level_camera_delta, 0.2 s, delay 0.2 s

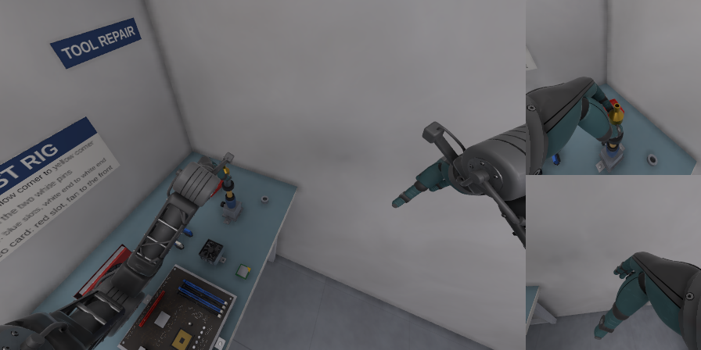R 315 365 283, -24 96 16, 78 9 61, 96, tips 15 -12 123, 21 106 124, 4 106 125, -13 107 122. L -118 499 449, 42 81 41, 69 0 -72, 9, tips 15 -29 124, 16 -62 125, 7 -45 63, -10 -43 56. Base. Camera 1527, 0 75 67, 100 0 0

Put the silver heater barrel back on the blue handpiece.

R500500500 L500510500500500500491t501490497i502510497m500500500r500500500
